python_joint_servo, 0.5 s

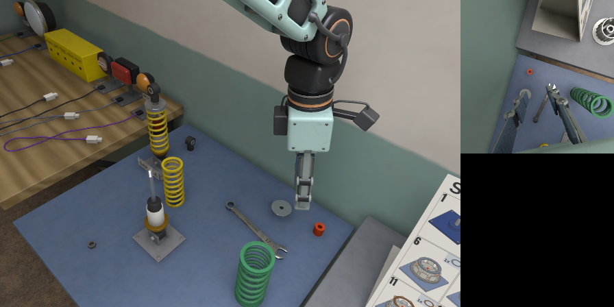R joints 16 51 -4 72 -4 51 46, 629 -228 141, 6 -13 -99, -89 -46 1, 46. Torso joints 251. Base. Camera 214 -333 569, 63 40 -66, 58 -81 6
arm.servo_j([0.272, 0.886, -0.076, 1.261, -0.064, 0.898, 0.806])
arm.gripper.move(0.046)
torso.move(0.251)
base.move(0.000, 0.000, 0.000)

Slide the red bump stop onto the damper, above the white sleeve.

arm.servo_j([0.323, 1.127, -0.073, 0.979, -0.049, 0.926, 0.773])
